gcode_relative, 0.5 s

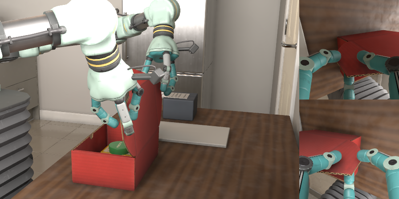R 593 -52 958, 3 48 -88, -36 -81 -46, 29, tips 0 -22 146, 20 11 147, -20 11 147. L 553 264 957, 15 -46 -88, 56 -69 45, 30, tips 0 23 147, 20 -12 147, -20 -12 147. Base. Camera 927 -748 1205, -36 90 -25, 93 38 2

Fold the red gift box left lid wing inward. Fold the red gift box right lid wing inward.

T1 G91 G1 X0.0 Y0.0 Z0.0 A0.0 B0.0 C0.0 S11.4
T1 M100 (thumb) 0.0 9.9 0.7
T1 M100 (index) -9.3 -5.2 0.7
T1 M100 (middle) 7.8 -4.1 -0.2
T2 G91 G1 X0.0 Y0.0 Z0.0 A0.0 B0.0 C0.0 S13.0
T2 M100 (thumb) 0.0 -10.7 0.0
T2 M100 (index) -7.5 3.9 -0.1
T2 M100 (middle) 8.2 5.3 0.0
